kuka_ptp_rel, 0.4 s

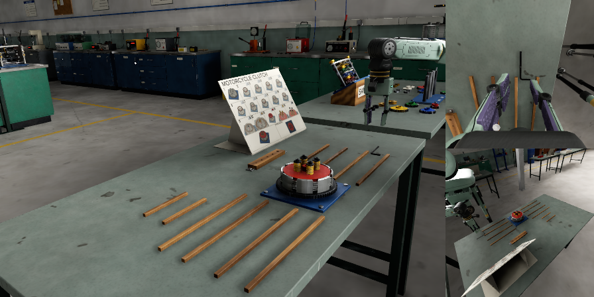R joints 62 109 -65 130 121 -95 149, 535 58 120, 0 0 -100, -96 -28 0, 40. Torso joints 612. Base. Camera -206 1265 468, 77 -55 -31, -59 -80 -4

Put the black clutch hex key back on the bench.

END
